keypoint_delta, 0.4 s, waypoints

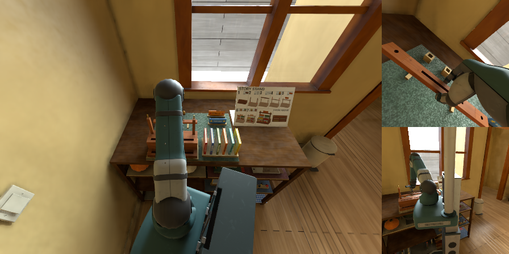R -112 748 758, -7 100 1, 3 0 100, 12, tips 15 27 124, 16 65 125, 6 44 63. Base. Head -70 47. Camera 843, 0 73 68, 100 0 0

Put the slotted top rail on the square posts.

R500407460498500511497500487t501514496i502486495m500501499 B500500500
